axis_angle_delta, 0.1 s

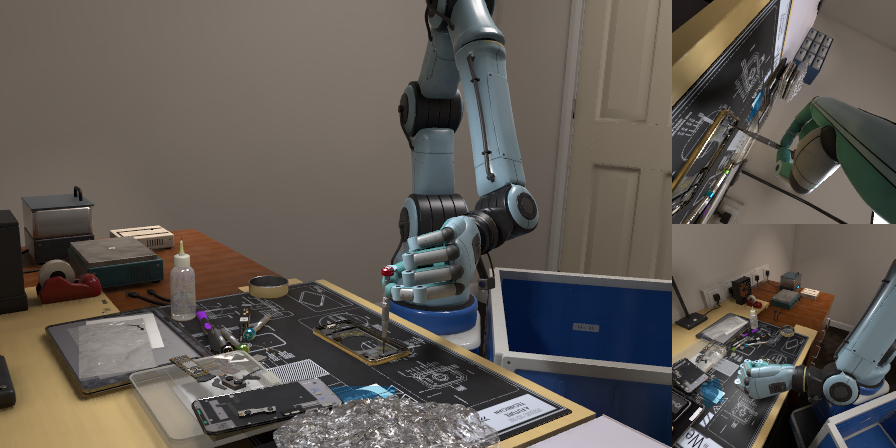R 288 507 103, 92 33 -23, -34 94 -3, 0, tips 21 45 128, 22 65 130, 8 53 75, -12 51 66, -26 49 60. Camera 180 1314 361, 21 -96 -21, -98 -21 2

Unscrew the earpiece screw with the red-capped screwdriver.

position: 0.0 0.0 -0.1; rotation: 0.02 0.04 1.00 11.5; thumb: 0.2 0.7 -0.4; index: 0.1 -0.7 -0.4; middle: 0.0 -0.1 0.1; ring: 0.0 0.0 0.0; little: 0.1 -0.1 0.1
